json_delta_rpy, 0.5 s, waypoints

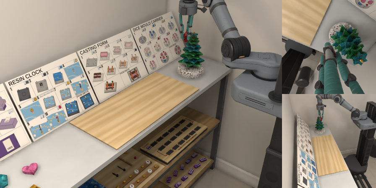R 605 -163 279, 0 0 -100, 94 -33 0, 28. Base. Camera -409 1508 1075, 53 -67 -52, -78 -63 1

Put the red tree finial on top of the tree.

{"arm": {"position": {"x": 10.4, "y": -85.3, "z": 46.5}, "rotation": {"roll": -0.2, "pitch": -0.3, "yaw": 14.1}, "grip": 0.16}}
